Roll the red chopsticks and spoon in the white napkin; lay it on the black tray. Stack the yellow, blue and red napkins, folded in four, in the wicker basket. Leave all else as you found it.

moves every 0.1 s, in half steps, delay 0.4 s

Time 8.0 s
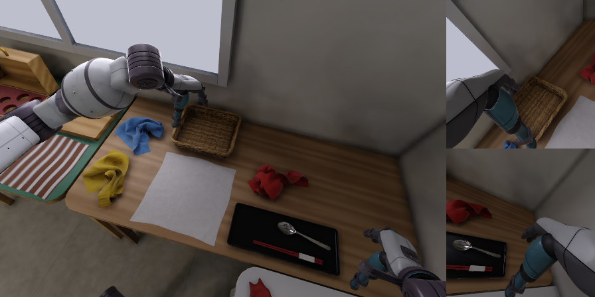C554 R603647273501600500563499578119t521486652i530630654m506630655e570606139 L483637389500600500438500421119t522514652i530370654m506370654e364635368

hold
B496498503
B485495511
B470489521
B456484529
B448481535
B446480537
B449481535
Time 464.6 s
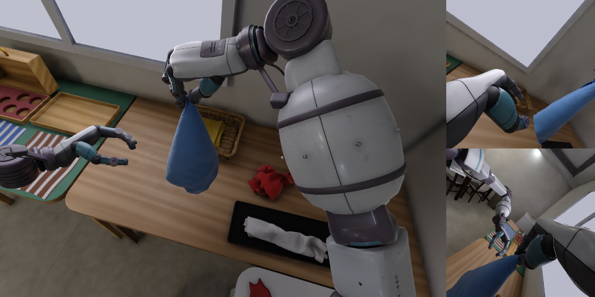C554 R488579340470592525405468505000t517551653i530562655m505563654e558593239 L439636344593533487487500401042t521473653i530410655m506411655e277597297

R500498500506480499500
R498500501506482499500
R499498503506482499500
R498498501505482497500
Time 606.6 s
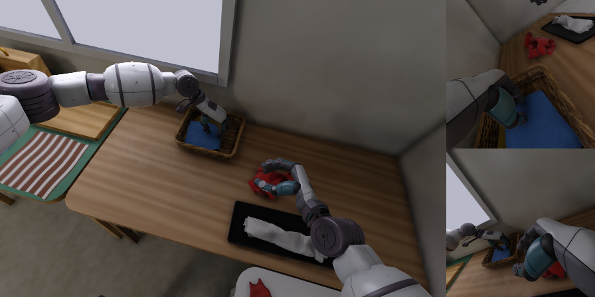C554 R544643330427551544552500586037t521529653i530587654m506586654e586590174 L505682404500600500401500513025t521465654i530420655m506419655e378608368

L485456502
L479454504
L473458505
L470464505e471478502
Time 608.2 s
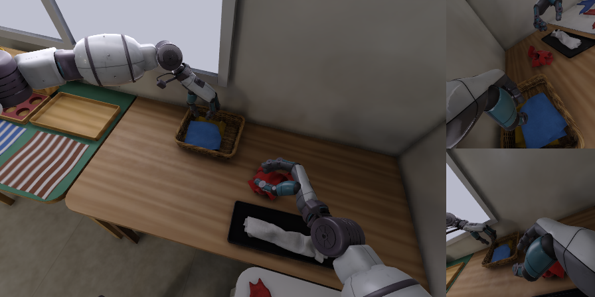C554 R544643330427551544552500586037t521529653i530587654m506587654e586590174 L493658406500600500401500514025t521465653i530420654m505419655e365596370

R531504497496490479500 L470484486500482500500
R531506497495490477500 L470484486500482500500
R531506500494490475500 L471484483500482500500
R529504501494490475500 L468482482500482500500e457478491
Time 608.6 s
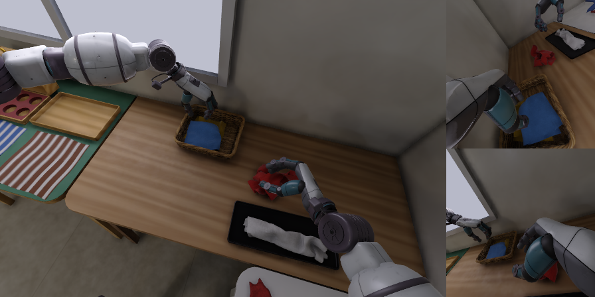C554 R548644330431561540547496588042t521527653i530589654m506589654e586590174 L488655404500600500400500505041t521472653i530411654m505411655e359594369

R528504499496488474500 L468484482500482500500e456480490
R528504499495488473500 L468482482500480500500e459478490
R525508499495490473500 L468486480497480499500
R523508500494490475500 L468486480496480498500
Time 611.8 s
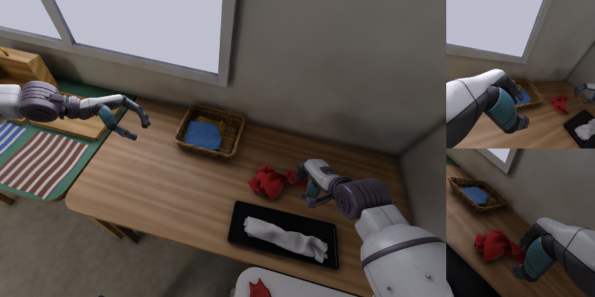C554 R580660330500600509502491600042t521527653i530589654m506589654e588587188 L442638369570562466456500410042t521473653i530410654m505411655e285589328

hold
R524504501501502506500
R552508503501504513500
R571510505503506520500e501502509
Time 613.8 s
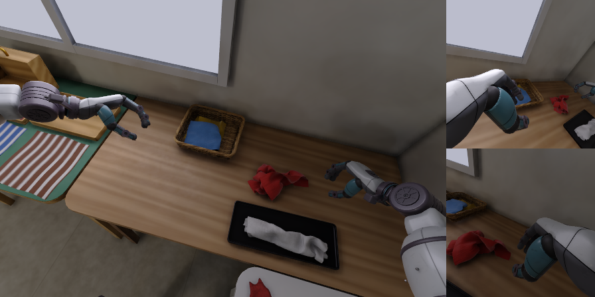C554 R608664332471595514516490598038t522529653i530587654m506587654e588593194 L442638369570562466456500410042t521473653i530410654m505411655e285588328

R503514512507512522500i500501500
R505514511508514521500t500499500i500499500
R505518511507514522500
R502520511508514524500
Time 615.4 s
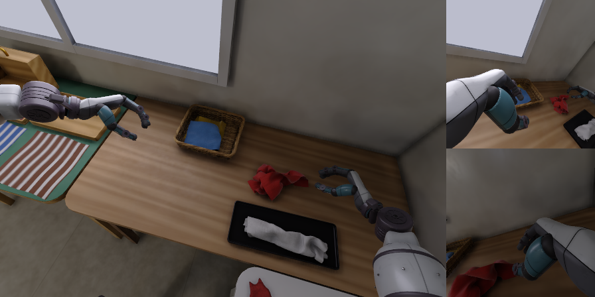C554 R608676343434560545553495584035t522530653i530586654m506586654e584616198 L442638369570562466456500410042t521473653i530410654m505411655e285589328

hold
hold
hold
hold
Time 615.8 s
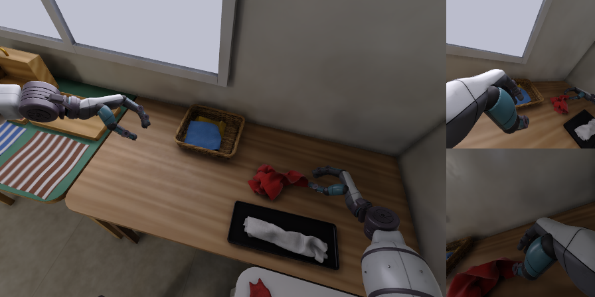C554 R605681346434559546554495584035t522530653i530586654m506586654e582622200 L442638369570562466456500410042t521473653i530410654m505411655e285588328

R498502501
R495504503
R492506505
R492508505
R492508505
R492508505
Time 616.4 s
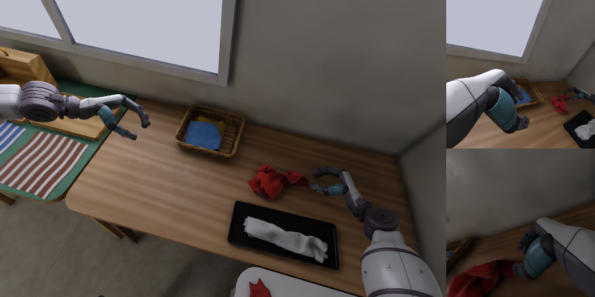C554 R605681346434559546554495584035t522530653i530586654m506586654e582622200 L442638369570562466456500410042t521473653i530410654m505411655e285588328

R492506505
R493506504
R493506504
R492506505
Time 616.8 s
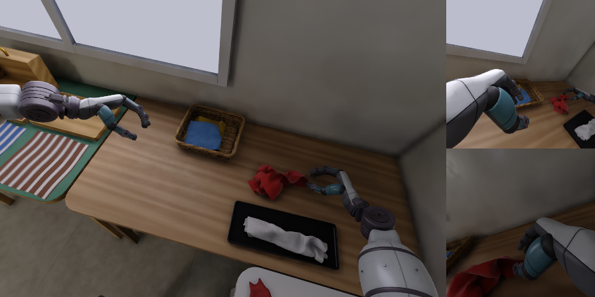C554 R603682347434559546554495584035t522530653i530586654m506586654e582623200 L442638369570562466456500410042t521473653i530410654m505411655e285588328

R492506505
R492508505
R494508506
R493506507499500503500
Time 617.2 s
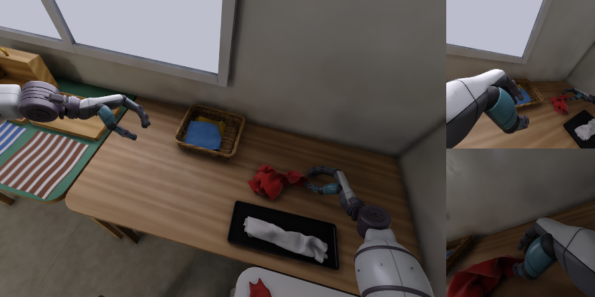C554 R601684348434559546554495584035t522530653i530586654m506586654e581624201 L442638369570562466456500410042t521473653i530410654m505411655e285588328

R493504504
R495504503500500500500
hold
R500500500
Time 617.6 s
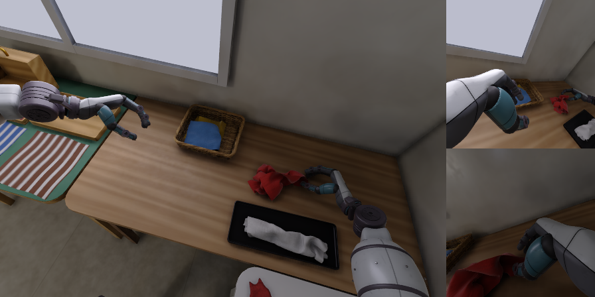C554 R600685349434559546554495584035t522530653i530586654m506586654e581625202 L442638369570562466456500410042t521473653i530410654m505411655e285588328

hold
Rt500502500i500498500m500498500
Rt500504500i500496500m500495500
Rt500504500i500496500
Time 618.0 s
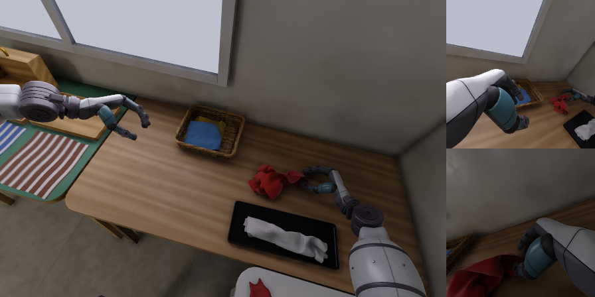C554 R599686350434559546554495584035t522530653i530586654m506586654e581625202 L442638369570562466456500410042t521473653i530410654m505411655e285588328

Rt500504500i500496500m500495500
Rt500504500i500496500m500495500
Ri500496500m500495500
Rt500504500i500496500m500495500
Rt500504500i500496500m500495500
Ri500496500m500495500
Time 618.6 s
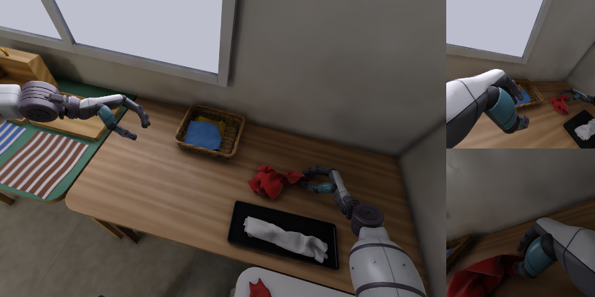C554 R599686350434559546554495584027t522534653i530581654m506581654e581625202 L442638369570562466456500410042t521473653i530410654m505411655e285588328

Rt499504500i500496500m500495500
Rt499504500i500495500m500495500
Rt500504500i500495500m500495500
Rt500504500i500495500m500495500
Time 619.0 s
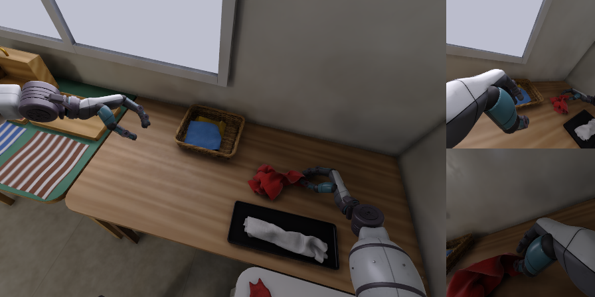C554 R599686350434559546554495584017t522539653i530577654m506575655e581625202 L442638369570562466456500410042t521473653i530410654m505411655e285588328

Rt500504500i500495500m500494500
Rt500504500i500495500m500494500
Rt500504500i500495500m500494499
Rt500504500i500494499
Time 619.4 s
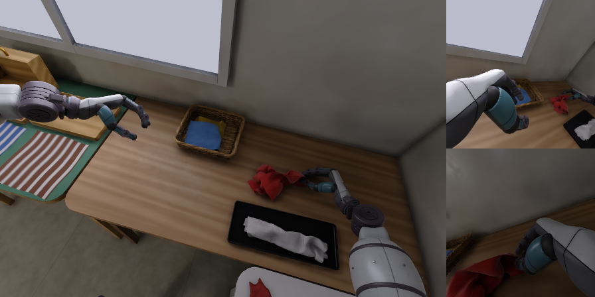C554 R599686350434559546554495584007t521543653i530571655m506569655e581625202 L442638369570562466456500410042t521473653i530410654m505411655e285588328

Rt500505500
Rt500506500i500495499
Rt500506498
Rt501512496i499490497m500496499
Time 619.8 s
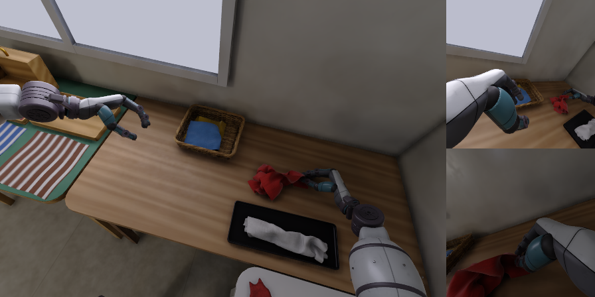C554 R599686350434559546554495584000t521547653i530566655m506563655e581625202 L442638369570562466456500410042t521473653i530410654m505411655e285588328

Rt502518494i499486495m500494498
Rt502519494
hold
hold
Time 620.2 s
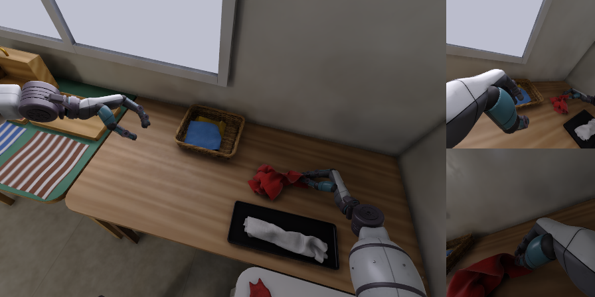C554 R599686350434559546554495584000t521547655i530565656m506562654e581625202 L442638369570562466456500410042t521473653i530410654m505411655e285588328

hold
Rm501496498
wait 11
R497488499
R497476499
R497462499t502517495i499489496
R496460498t501512496i499492497m500498499
R494458499t501511497
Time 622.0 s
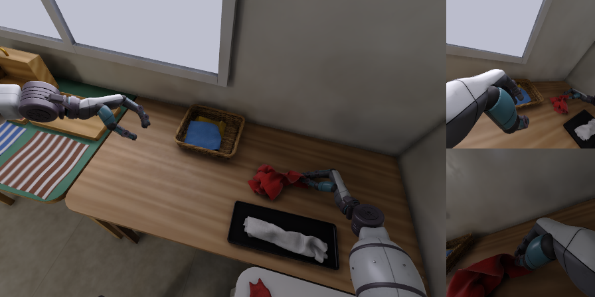C554 R599686350434559546554495584000t521547654i530564655m506560654e581625202 L442638369570562466456500410042t521473653i530410654m505411655e285588328

R494460499e510474494
R497462499e509472492
R499470498
R497480499
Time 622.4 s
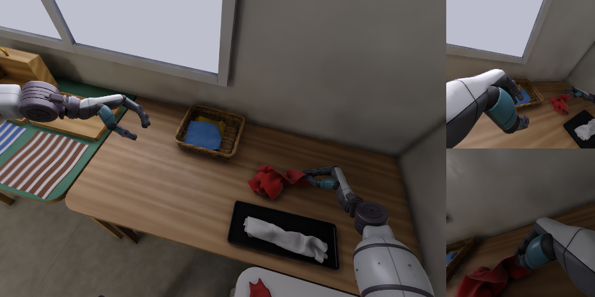C554 R598679350434559546554495584000t521547654i530564655m506560654e582622200 L442638369570562466456500410042t521473653i530410654m505411655e285588328

hold
R500500500
hold
hold
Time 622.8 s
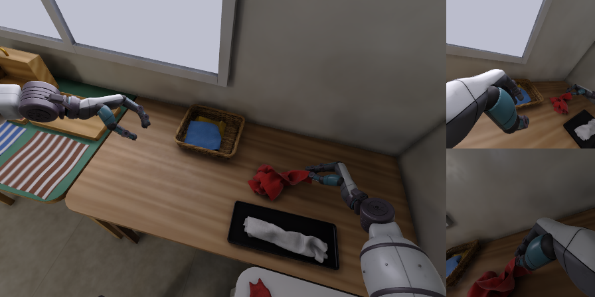C554 R597671350434559546554495584000t521546655i530563655m506559654e584617198 L442638369570562466456500410042t521473653i530410654m505411655e285588328

R493480500498498497500
R486460497497498492500
R483446496497498492500t501513496
R481450495497496492500
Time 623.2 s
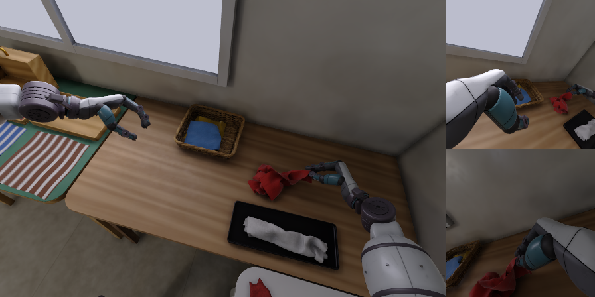C554 R597671349434559546554495584000t521546655i530563655m506559654e584616198 L442638369570562466456500410042t521473653i530410654m505411655e285588328

R479450497496496490500t501512497
R480450498496496490500e509456492
R478448499496496490500
R477448498496496490500
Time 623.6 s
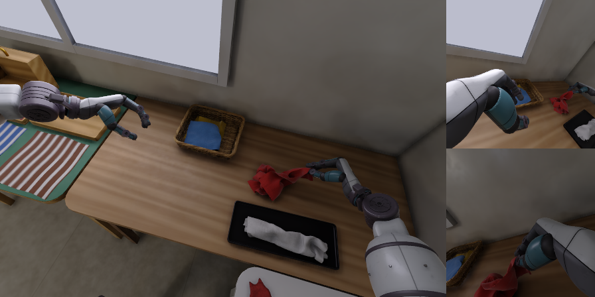C554 R595664349435562545553494585000t521546655i530563655m506559654e585611196 L442638369570562466456500410042t521473653i530410654m505411655e285588328

R473446498495496489500
R473444498495496489500t501513496
R473442498497496488500t501512496
R470444497497496488500t501513496
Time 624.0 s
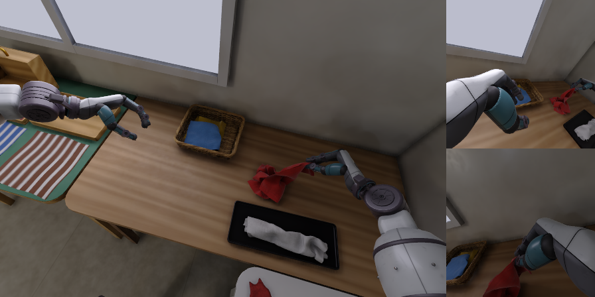C554 R591654348439567542550492586000t521546655i530563655m506560654e587602194 L442638369570562466456500410042t521473653i530410654m505411655e285588328

R467442499495496489500t501512497e503464498
R464442499495496489500t501513496
R464438499495496489500t501512497
R461440498496496490500t502513496
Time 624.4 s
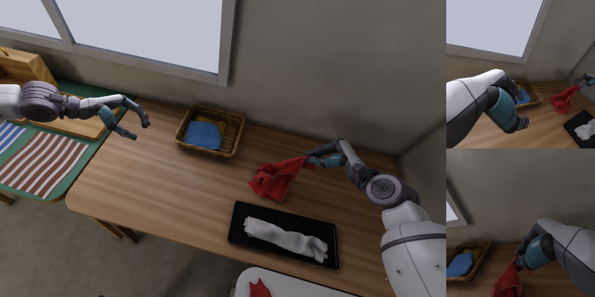C554 R585643348444573538547491588000t521546655i530563655m506560654e588595192 L442638369570562466456500410042t521473653i530410654m505411655e285588328

R460436499496496490500t502515496i499491497
R457436499495496489500t502516495i499490497m501497499
R453436501497496488500t502515496i499491497m500498499
R452438502497496488500t502516495i499490496m500497498e501470513 L500500500
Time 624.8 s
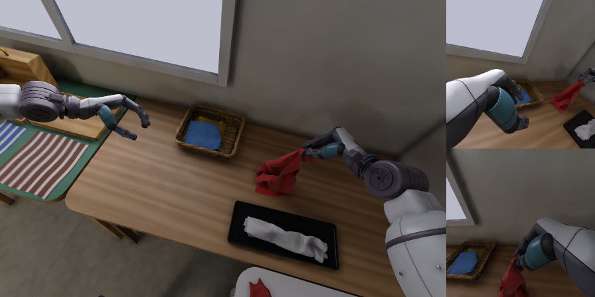C554 R578631347449579535544489589000t521546655i530563655m506559654e589589191 L442638369570562466456500410042t521473653i530410654m505411655e285588328

R452440502495496489500t502517495i499488496m500496498
R450442503495496489500t502518494i500487495
R447446502495496489500m501495498
R447450505495496489500t502518494i499486495
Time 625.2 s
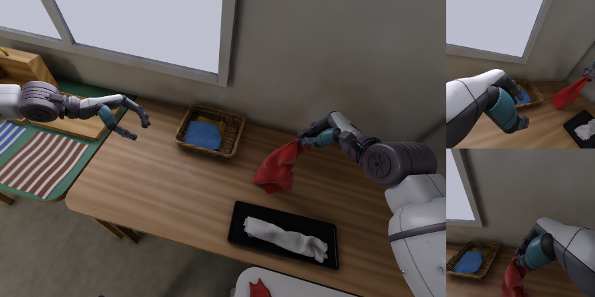C554 R569617347455584532541488590000t521547654i530564655m506560655e589584192 L442638369570562466456500410042t521473653i530410654m505411655e285588328

R447456505496496490500t502516495i498488496m501496498
R445460506497496492500t502514495i498489496
R447464505497496492500t501511497i499492498m500498499e499478529
R447466505499498494500e499474529 Le500498500
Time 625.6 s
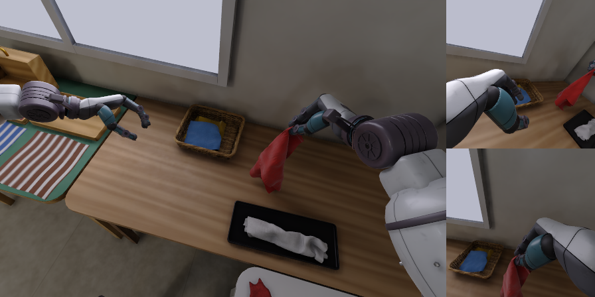C554 R559605347462588528538487592000t521548654i531564655m505560655e589579196 L442638369570562466456500410042t521473653i530410654m505411655e285588328

R445470506499498494500t502511497e497476530
R444470509
R444474509498498497500
R447474509497498495500
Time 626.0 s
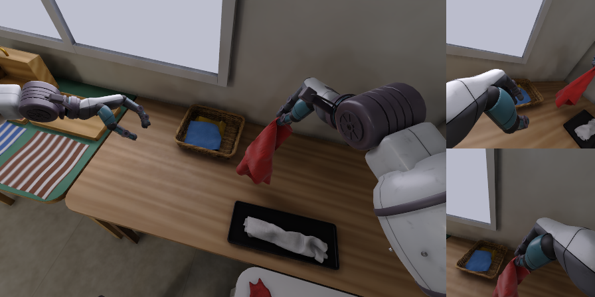C554 R548597348467591525535487593000t520547654i530563655m506560655e589575202 L442638369570562466456500410042t521473653i530410654m505411655e285589328

R446476508
R446478508500500496500
R447480509500498496500e491474539
R447482509500498496500
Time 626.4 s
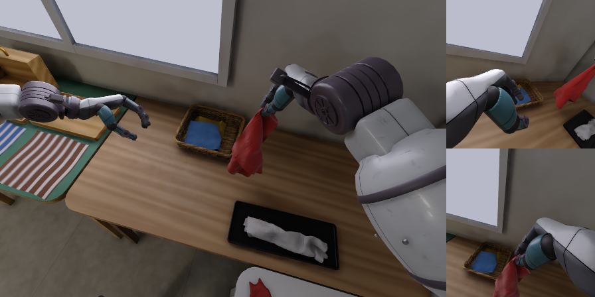C554 R536591350470592524534487593000t520548654i530565655m505561655e588570209 L442638369570562466456500410042t521473653i530410654m505411655e285588328

R447484509498498497500
R447486509498500497500
R448488511500500496500
R451490509500498496500
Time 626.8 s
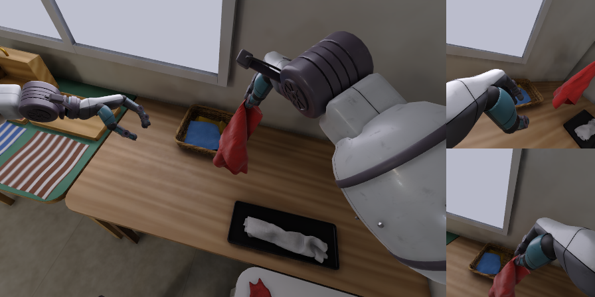C554 R525586352473593523532486594000t520548654i530565655m505561655e587566217 L442638369570562466456500410042t521473653i530410654m505411655e285588328

R468494506
hold
hold
hold
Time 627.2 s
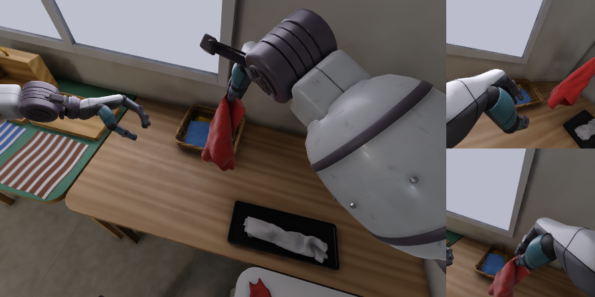C554 R514583354475594522531486594000t520548654i530565655m505561655e585562225 L442638369570562466456500410042t521473653i530410654m505411655e285588328

hold
hold
hold
hold
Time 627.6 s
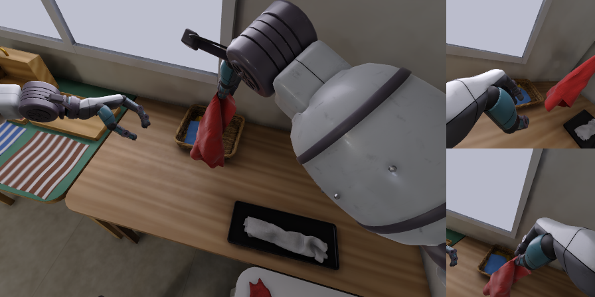C554 R510582354476595522530486594000t520548654i530565655m505561655e584561229 L442638369570562466456500410042t521473653i530410654m505411655e285588328

hold
hold
hold
B498500500
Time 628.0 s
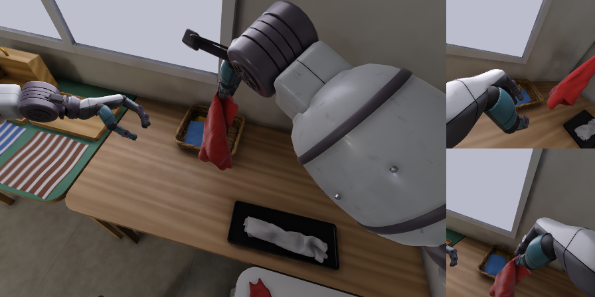C554 R510582354476595522530486594000t520548654i530565655m505561655e584561228 L442638369570562466456500410042t521473653i530410654m505411655e285588328

B489497500
B474494500
B459490501
B449488501
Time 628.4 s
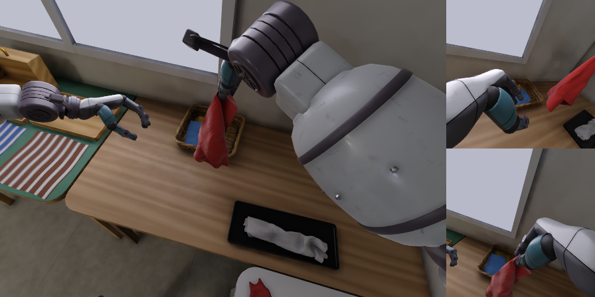C554 R510582354476595522530486594000t520548654i530565655m505561655e584561228 L442638369570562466456500410042t521473653i530410654m505411655e285588328

B446488501
B450489501
B461491501
B476494500
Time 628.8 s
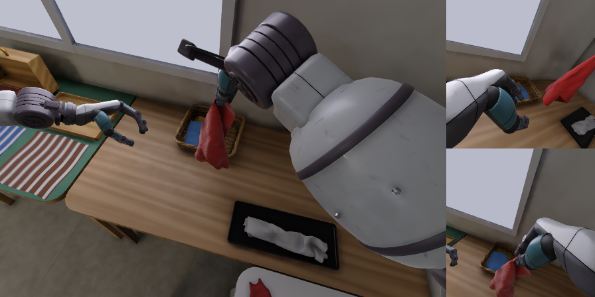C554 R508584347476595521530487594000t520548654i530565655m505561655e581561219 L440639361570562465456500410042t521473653i530410654m505411655e282588319

hold
hold
hold
hold
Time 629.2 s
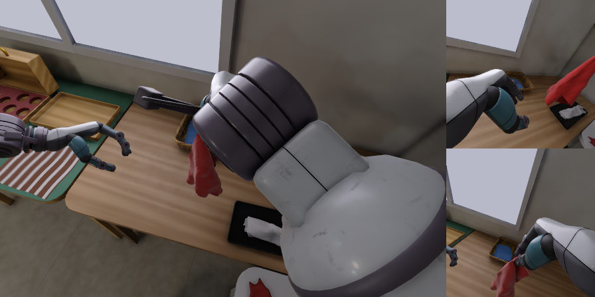C554 R500582324476595522530486594000t520548654i530565655m505561655e575561199 L433637338571562467457501410042t521473653i530410654m505411655e276588298

hold
hold
hold
hold
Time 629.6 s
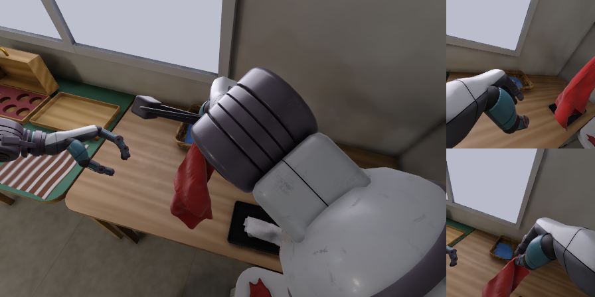C554 R501583324476595521530486594000t520548654i530565655m505561655e575561197 L433638338570562466457500410042t521473653i530410654m505411655e276588296

hold
hold
hold
hold
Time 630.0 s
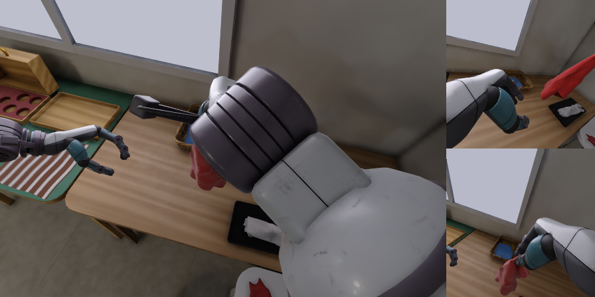C554 R500582323476595522530486594000t520548654i530565655m505561655e575561197 L433638337571562466457500410042t521473653i530410654m505411655e276588296

hold
hold
hold
hold
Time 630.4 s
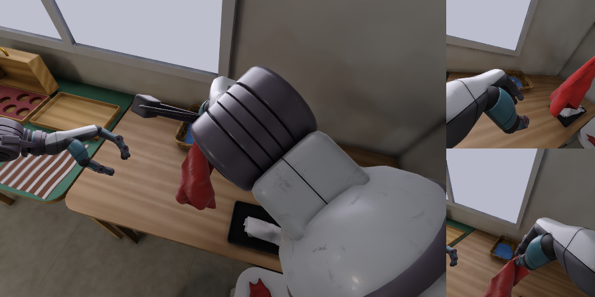C554 R500582323476595521530486594000t520548654i530565655m505561655e575561197 L433638337570562466457500410042t521473653i530410654m505411655e276588296

hold
hold
hold
hold
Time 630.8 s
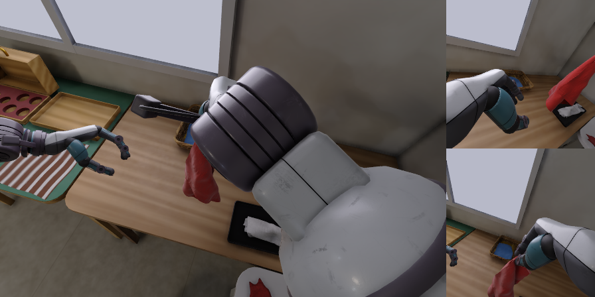C554 R501582323476595521530486594000t520548654i530565655m505561655e575561197 L433638337570562466457500410042t521473653i530410654m505411655e276588296

hold
hold
hold
hold
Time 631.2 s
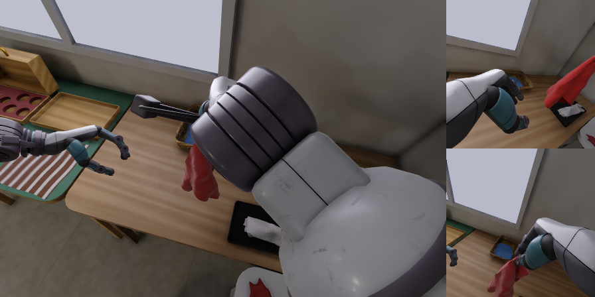C554 R500582323476595521530486594000t520548654i530565655m505561655e575561197 L433638337570562466457500410042t521473653i530410654m505411655e276588296

hold
hold
hold
hold
